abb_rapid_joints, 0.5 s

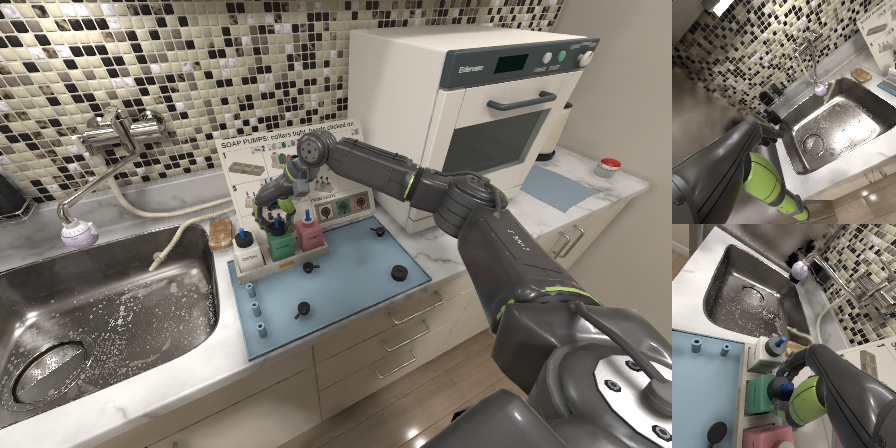R joints 78 37 -71 77 92 -64 -24, 587 -141 979, 0 0 -100, 52 85 0, 30, tips 14 25 124, 24 70 125, 5 72 125, -10 41 58, -21 40 52. L joints 11 107 31 102 106 -91 20, 362 421 1269, 0 0 -100, -100 0 0, 96, tips 15 12 123, 21 -106 124, 4 -106 125, -13 -107 122, -28 -104 102. Torso joints 428. Base. Head -28 41. Camera 96 -39 1405, 66 -35 -66, -47 -88 0
T_ROB_R: MoveAbsJ [77.6,37.3,-71.1,76.6,91.7,-64.2,-23.9], vmax, fine, tool0;
T_ROB_R: g_MoveTo 30.3;
T_ROB_R: Set_thumb [14.1,25.3,124.0];
T_ROB_R: Set_index [24.5,69.5,125.1];
T_ROB_R: Set_middle [5.3,71.8,124.9];
T_ROB_R: Set_ring [-9.5,40.7,57.6];
T_ROB_R: Set_little [-21.2,40.2,52.4];
T_ROB_L: MoveAbsJ [11.2,106.9,30.8,102.3,105.7,-90.5,20.4], vmax, fine, tool0;
T_ROB_L: g_MoveTo 96.0;
T_ROB_L: Set_thumb [15.0,12.0,123.1];
T_ROB_L: Set_index [21.1,-105.6,124.2];
T_ROB_L: Set_middle [4.0,-106.2,125.3];
T_ROB_L: Set_ring [-12.6,-106.9,121.5];
T_ROB_L: Set_little [-28.1,-104.4,102.2];
Set_torso [427.5];
Set_base [0.0,0.0,0.0];
Set_head [-28.0,41.1];

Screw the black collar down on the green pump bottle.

T_ROB_R: MoveAbsJ [79.6,37.2,-77.7,93.5,53.7,-72.4,51.8], vmax, fine, tool0;
T_ROB_R: g_MoveTo 16.3;
T_ROB_R: Set_thumb [17.0,46.0,118.2];
T_ROB_R: Set_index [22.3,59.9,123.2];
T_ROB_R: Set_middle [5.5,59.8,121.9];
T_ROB_R: Set_ring [-10.5,41.7,56.6];
T_ROB_R: Set_little [-21.5,41.8,50.9];
T_ROB_L: MoveAbsJ [11.0,107.0,30.7,102.2,105.7,-90.4,20.4], vmax, fine, tool0;
Set_base [0.1,0.0,0.0];
